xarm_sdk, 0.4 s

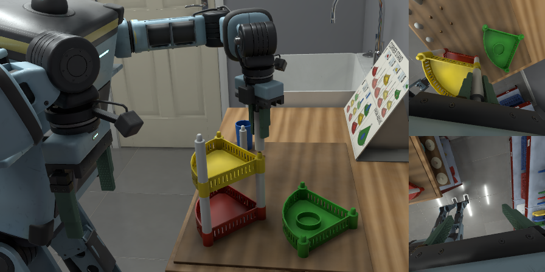R 268 -374 327, 0 0 -100, 0 -100 0, 110. L 470 77 243, 0 1 -100, 70 -71 0, 21. Base. Camera 551 -901 676, -19 89 -41, 98 18 -7
right.set_servo_cartesian([267.7, -373.5, 326.9, -179.9, -0.1, 0.0])
right.set_gripper_position(850)
left.set_servo_cartesian([469.9, 76.8, 243.2, -179.8, -0.2, 44.8])
left.set_gripper_position(162)
base.move(0.0, 0.0, 0.0)

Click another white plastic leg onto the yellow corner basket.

right.set_servo_cartesian([267.7, -373.3, 326.9, -179.9, -0.1, 0.0])
left.set_servo_cartesian([469.5, 77.0, 225.9, -179.8, -0.2, 44.8])
left.set_gripper_position(0)
